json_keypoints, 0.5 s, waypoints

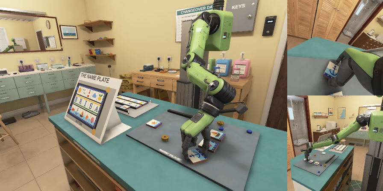R 456 -649 23, 9 -2 -100, -26 -97 0, 33, tips 15 14 124, 15 79 126, 6 44 70, -10 40 62. Base. Camera 716 -1001 367, -81 50 -32, 53 84 -3
{"arm": {"points": [445.4, -646.2, 142.9, 462.6, -623.6, 23.4, 448.8, -674.8, 23.5], "thumb": [15.1, 13.6, 124.3], "index": [15.3, 79.5, 125.7], "middle": [6.5, 43.8, 70.3], "ring": [-10.1, 40.4, 62.0]}, "base": [0.0, 0.0, 0.000]}

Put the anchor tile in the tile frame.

{"arm": {"points": [446.6, -645.8, 155.1, 460.3, -631.5, 35.3, 450.4, -668.2, 35.8], "thumb": [15.4, 21.6, 123.3], "index": [15.3, 70.5, 124.6], "middle": [6.5, 43.8, 64.9], "ring": [-10.1, 41.7, 57.0]}}
